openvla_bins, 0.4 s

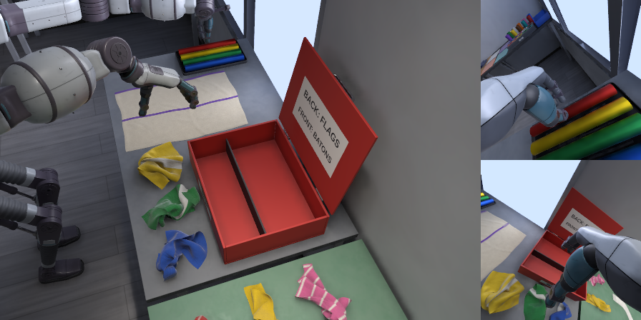R -212 -158 1215, 0 63 78, 95 -25 20, 119, tips 21 -14 152, 30 130 154, 6 130 155. L -160 -582 1976, 2 69 73, 32 68 -66, 20, tips 22 -38 153, 30 -79 155, 6 -78 154. Base. Camera 1254, 0 -63 -78

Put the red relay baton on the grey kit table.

128 128 128 128 128 128 255 128 128 128 128 128 128 128 128 128 128 133 135 143 124 132 76 128 131 128 128 125 128 128 125 128 128 128 128
